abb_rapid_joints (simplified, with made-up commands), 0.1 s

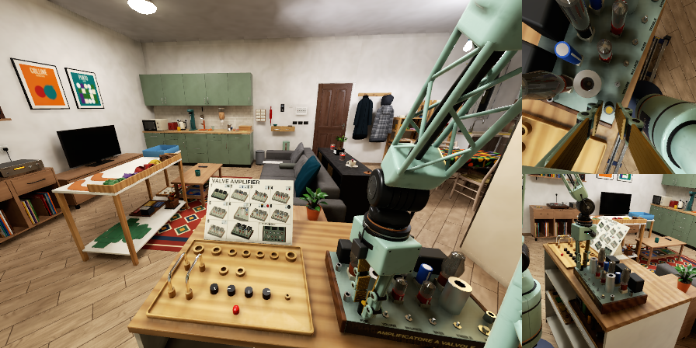R joints 32 1 146 0 33 69, 331 -190 982, 0 0 -100, -98 19 0, 32. Torso joints 15. Base. Head -17 20. Camera 69 183 1485, 90 -27 -34, -29 -96 0
MoveAbsJ [32.2,1.5,145.7,-0.2,32.7,69.0], v10, fine, tool0;
g_MoveTo 32.4;
Set_torso [14.7];
Set_base [0.0,0.0,0.0];
Set_head [-16.6,20.1];

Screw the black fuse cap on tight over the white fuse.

MoveAbsJ [32.3,1.5,145.7,-0.1,32.7,48.3], v10, fine, tool0;
